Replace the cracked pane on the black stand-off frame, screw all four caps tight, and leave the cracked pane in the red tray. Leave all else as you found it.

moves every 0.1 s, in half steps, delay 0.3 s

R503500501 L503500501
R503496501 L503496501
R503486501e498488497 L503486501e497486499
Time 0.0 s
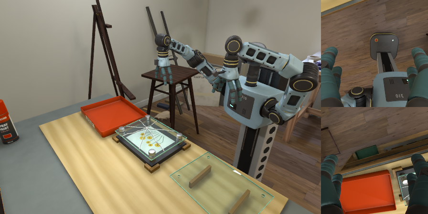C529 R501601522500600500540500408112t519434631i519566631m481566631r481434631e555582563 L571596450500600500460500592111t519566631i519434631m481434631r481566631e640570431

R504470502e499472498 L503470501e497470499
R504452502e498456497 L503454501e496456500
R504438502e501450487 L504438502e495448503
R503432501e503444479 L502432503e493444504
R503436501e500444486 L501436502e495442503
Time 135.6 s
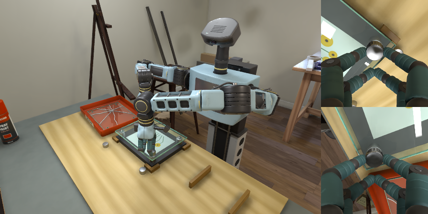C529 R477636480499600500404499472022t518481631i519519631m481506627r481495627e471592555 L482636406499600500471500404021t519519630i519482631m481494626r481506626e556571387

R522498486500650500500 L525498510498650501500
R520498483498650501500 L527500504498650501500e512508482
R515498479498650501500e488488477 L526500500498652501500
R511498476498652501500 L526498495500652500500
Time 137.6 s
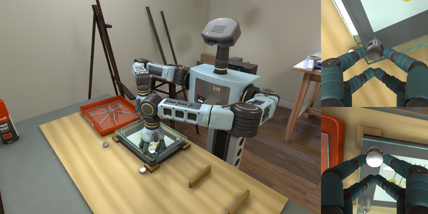C529 R475636472500600500572500430022t518481631i519519631m481506627r481495627e467588548 L487636400499600500597501523021t519519630i519481631m481494626r481506626e562583377

hold
hold
hold
hold
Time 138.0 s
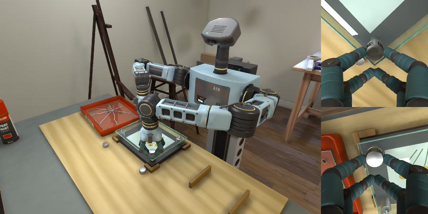C529 R474636473500600500552500414022t518481631i519519631m481506627r481495627e468588549 L486636400499600500600501497021t519519630i519481631m481494626r481506626e560584378

hold
hold
L504498500
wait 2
R504498500501498502500t500508497i500485495m500494497r500506497 L504498500500498500500t500491497i500515495m500506497r500494497
R504498500501494502500t499500500i500499500m500499500r500499500 L504498500499494498500t500501500i500501500m500501500r500501500
R505498497501478502500t500498500i500502500m500502500r500498500 L506498498499480498500t500502500i500498500m500498500r500502500
R508498495500458500500t500496500i500504500m500504500r500496500 L510498501500458500500t500504500i500496500m500496500r500504500
R513500491500420500500t501493499i500508499m500513501r500488501 L516498502500420500500t500507500i500494500m500488502r500511502e509486496
R518500488500384500500t500493500i500508500m500515503r500486503 L522498505500384500500i500494499m500486503r500514503e510488493
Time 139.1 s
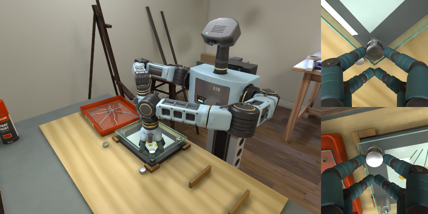C529 R474636473499600500553500415024t518480631i519520631m481506628r481493628e468588549 L486636400500600500600500499024t519520631i519480632m481494627r481507627e560584378

R524500489500358500500t500497500i500503500m500514503r500487503 L524498508500358500500t500502500i500497499m500486503r500513503e515482493
R526498493500346500500m500509502r500491502 L524500515501346502500m500490502r500509502e508486495
R528498499501342502500t500502500i500498500m500505501r500494501 L519500519500342500500r500506501
R528498503501340502500t500501500m500503501 L514500522500340500500m500496501r500504501
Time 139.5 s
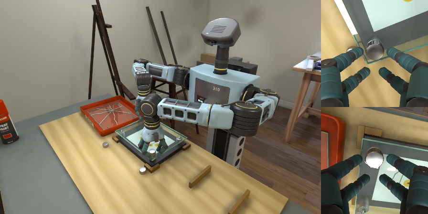C529 R476636472500600500585500448038t518473631i519527631m481518629r481482629e467589548 L488636400500600500590500544036t519527631i519474631m481483629r481517629e561583377

R526500507501340502500e500500500 L509498525500340500500m500498501
R525500513502340499500e503496505 L505498526500340500500
R521498517502340499500m500501500 L499498524501340502500
R517498522502340499500 L494500523501340502500
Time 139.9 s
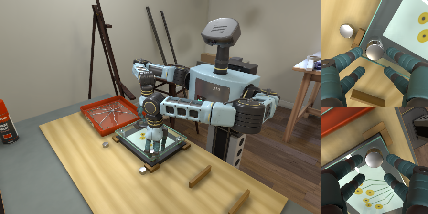C529 R480636471499600500595501533036t518474631i519526631m481525631r481475631e466589546 L491636403500600500524500597035t519526631i519474631m481475630r481525630e563580377

R511498524500340500500 L487498520498340501500
R506498524500340500500 L484498515500340500500e479482526
R499500524500340500500 L482498512500340500500e481480526
R495500522500340500500 L480500506501340502500
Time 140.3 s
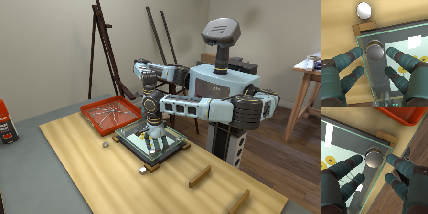C529 R483636474499600500534500594036t518474631i519526631m481526631r481475631e467589548 L490636407500600500440500580035t519526631i519474631m481474631r481525631e562578378

R490498521500340500500 L478498500499340503500
R486498519500340500500 L480500494500340500500
R483498514501340502500 L479498490500340500500
R479498509501340502500 L483498485500340500500
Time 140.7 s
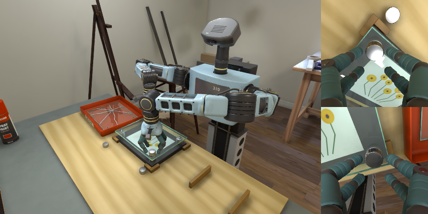C529 R482636478500600500448500585036t518474631i519526631m481526631r481475631e469590552 L487636409500600500400500503035t519526631i519474631m481474631r481525631e559575382

R478500502501340502500 L487498480498340501500
R480498499502348499500e501494497 L491498479499348503500
R486498497502390499500e498494497 L496498483499390503500
R494498499500436500500 L499498491501438502500
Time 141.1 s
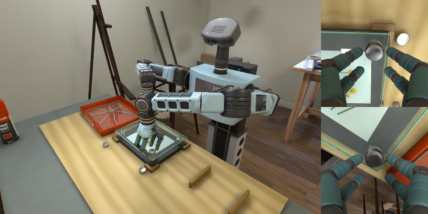C529 R479636480499600500401499513036t518474631i519526631m481526631r481475631e471592555 L483636407500600500435500424035t519526631i519474631m481474631r481525631e557573386

L502500496500474500500
hold
hold
hold
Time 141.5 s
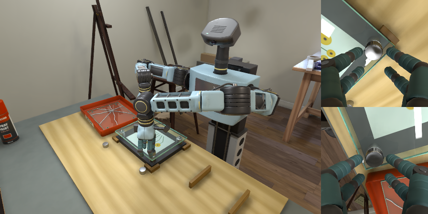C529 R476636480500600500410500457036t518474631i519526631m481526631r481475631e471591555 L482636405500600500487500401035t519526631i519474631m481474631r481525631e556572387

hold
R503498498501502502500t500512500i500488500m500488500r500511500 Lt500489500i500511500m500512500r500489500
L504498502
Rt500512500i500487500m500488500r500512500 L504498502501502502500t500489500i500511500m500512500r500488500
R503500501500502500500t500506497i500490496m500493497r500507497 Lt500495498i500508497m500507497r500493497
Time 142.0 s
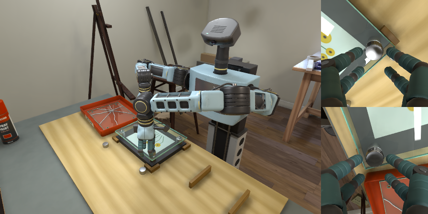C529 R476636480500600500411500455035t518474631i519526631m481526631r481475631e471591556 L482636405500600500490500401035t519526631i519474631m481475631r481525631e556572387

R503500501500504500500t500518491i500471485m500477487r500523488 L504498502500504500500t500482491i500527487m500523487r500477488
Rt500529483i500457470m500465474r500535475 Lt500471484i500542473m500535474r500465475
R503498501500504500500t500532481i500454466m500466473r500534473 L504498502500504500500t500468481i500545467m500534472r500466473
R504498500500508500500t500534481i500454466m500469476r500531476 L504498502500508500500t499467482i500546467m500531476r500469476
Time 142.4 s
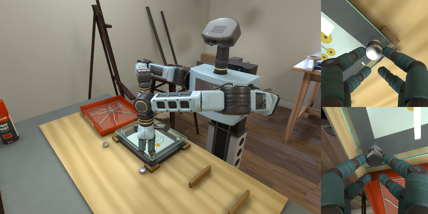C529 R476636480499600500410499456023t518481632i519520632m481512630r481488630e471591555 L482636405499600500489500401024t519520632i519480632m481488630r481512630e556572387

R507498503500528500500 L504498507500526500500
R509498503500548500500t501533481 L505496508500548500500e497500502
R511498502500560500500i500454465m500470476 L507498510500560500500t500468482
R513498501500564500500 L508498512500564500500
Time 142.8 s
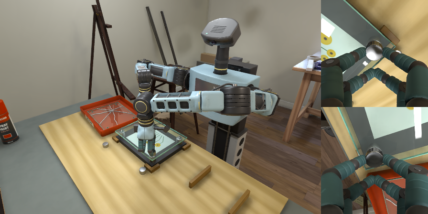C529 R476636480499600500409500459020t518482630i519518631m481504626r481495626e471591555 L482636405500600500485500401020t519518630i519481631m481496626r481505626e556572387

R514498500500568500500 L508498512500568500500
R514498500498570501500 L509496511500570500500
R513498499498574501500 L512496511500574500500
R515498497500574500500 L512496511500574500500
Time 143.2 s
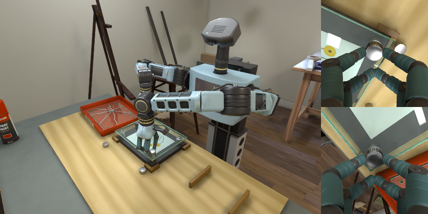C529 R478636480500600501401500489020t519482630i519518631m481504626r481495626e471591556 L482636406500600500455500411020t518518630i519481631m481496626r481505626e556572387

R514498496500576500500 L513498508500576500500
R513498494500574500500 L513496508500576500500
R513498494498574501500 L514496507500576500500
R512498492498574501500 L516496506500574500500
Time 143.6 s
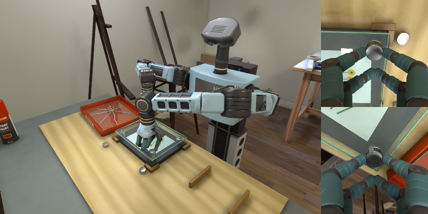C529 R480636480500600500404499529020t519482630i519518631m481504626r481495626e471591555 L483636408500600500424500435020t518518630i519481631m481496626r481505626e557573385

R512498492498576501500 L515496505498574501500
R511498491500576500500 L517498504498574501500
R510498489500576500500 L516496502500576500500
R508498490500574500500 L517496501500576500500
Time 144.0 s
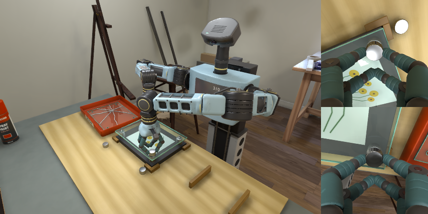C529 R481636479500600500424500565020t519482630i519518631m481504626r481495626e471591554 L485636409500600500404500472020t518518630i519481631m481496626r481505626e557575384

R507498488500574500500e493490485 L516496499500576500500
R505496490498574501500 L516496499500576500500e509502492
R504496488499576503500 L515496497500574500500
R504498488499576503500 L516496495500574500500
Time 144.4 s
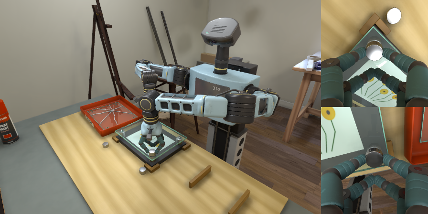C529 R482636478500600500458500591020t519482630i519518631m481504626r481495626e469591552 L487636409500600500401500513020t518518630i519481631m481496626r481505626e559576382

R502498489500576500500 L516496495498576501500
R500496488500574500500 L515496493499576503500
R500496488500574500500 L513496491501576502500
R498498489499576503500 L512496492500576500500
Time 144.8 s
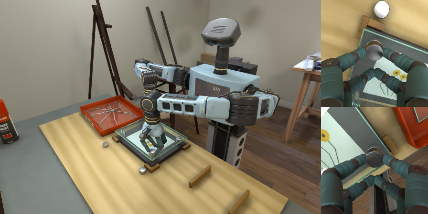C529 R483636476499600500498500600020t519482630i519518631m481504626r481495626e468590550 L489636408500600500415500552020t518518630i519481631m481496626r481505626e560576381

R498498489499576503500 L511496491500576500500
R496496491499576503500 L510496489498576501500
R495496492498576501500 L510496489498576501500t500468482i499546466
R503498501500498500500 L503498501500498500500
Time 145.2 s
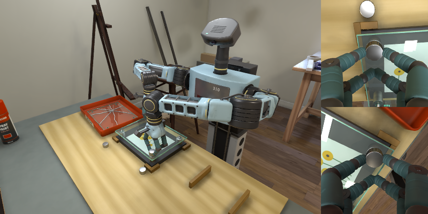C529 R482636474500600500538500592020t518482630i519518631m481504626r481495626e467589548 L490636407500600500443500582020t519518630i519481631m481496626r481505626e562578379

hold
hold
hold
hold
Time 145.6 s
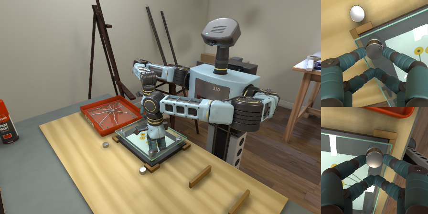C529 R482636473500600500559500581020t518482630i519518631m481504626r481495626e467589547 L491636406500600500464500593020t519518630i519481631m481496626r481505626e562579378

R504498500498506501500
R503498498498516501500
R502498496498524501500
R500498496500532500500
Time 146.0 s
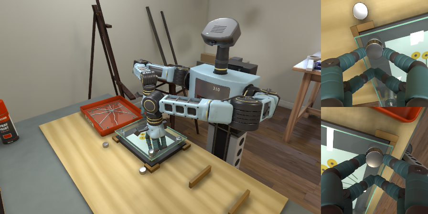C529 R482636473500600500552500585020t519482630i519518631m481504626r481495626e467590547 L491636407501600500456500590020t518518630i519481631m481496626r481505626e562579378

R500498496500538500500 L504498500
R498498494500544500500
R504498500500494500500 L504498500500500500500
Li499546466
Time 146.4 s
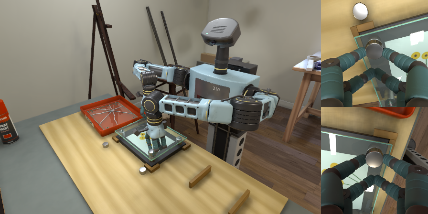C529 R482636473500600500563500578020t518482630i519518631m481504626r481495626e467590547 L490636407501600500456500590020t518518630i519481631m481496626r481505626e562579378

Li499546466
Li499546466
Li499546466
R503498501500504500500 Li499546466
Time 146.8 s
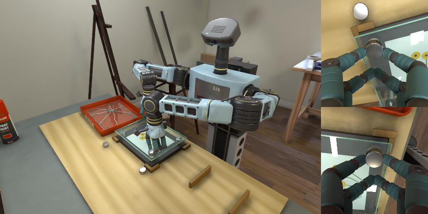C529 R482636472500600500564500577020t518482630i519518631m481504626r481495626e466590547 L491636407501600500457500590020t518518630i519481631m481496626r481505626e562579378

R502498499499522503500 Li499546466
R498500497499536503500 Li498546466
R498500497499532503500t500533482i501453464 Li498546466
R501498497 Li498546466
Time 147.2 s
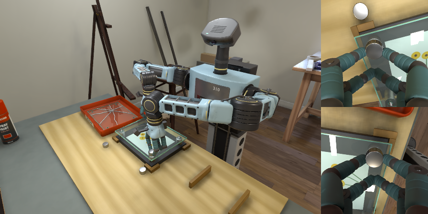C529 R482636472500600500564500577020t519482630i519518631m481504626r481495626e467590547 L491636407501600500457500590020t518518630i519481631m481496626r481505626e562579378

R502498499500510500500 Li498546466
Li498546466
Lt500469483i498546466
Li498546466
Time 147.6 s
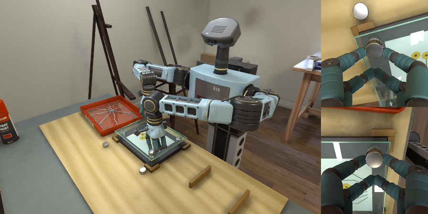C529 R481636472499600500574501567020t517482630i519518631m481504626r481495626e466590546 L491636407501600500457500590020t518518630i519481631m481496626r481505626e562579378

L503500498501514502500i498546466
L506500494499536503500t501469483i498546466
L505500492499542503500i498546466
Lt500471486i498543470m500527480r500473480
L502500496500516500500t499469483i498546466m500530476r500470476
